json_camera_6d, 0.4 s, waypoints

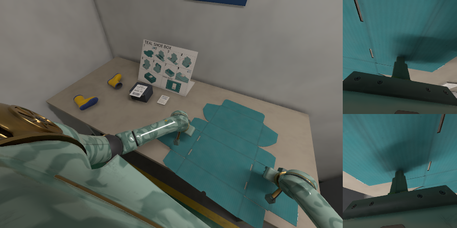R 448 286 618, 26 30 92, -81 -44 38, 0. L 85 98 776, 25 32 91, -81 -44 38, 0. Base. Head 35 50. Camera 1455, 0 -64 -77
{"right": {"position": [0.448, 0.286, 0.618], "rotation": [-0.520, 0.844, -0.131, -0.814, -0.443, 0.376], "gripper": 0.000}, "left": {"position": [0.085, 0.098, 0.776], "rotation": [-0.526, 0.836, -0.154, -0.814, -0.442, 0.377], "gripper": 0.000}, "base": [0.000, 0.000, 0.000], "head": [0.611, 0.871]}

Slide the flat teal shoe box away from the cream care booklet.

{"right": {"position": [0.459, 0.263, 0.601], "rotation": [-0.524, 0.837, -0.154, -0.815, -0.441, 0.377], "gripper": 0.000}, "left": {"position": [0.101, 0.029, 0.784], "rotation": [-0.528, 0.834, -0.163, -0.814, -0.441, 0.378], "gripper": 0.000}, "base": [0.000, 0.000, 0.000], "head": [0.611, 0.871]}
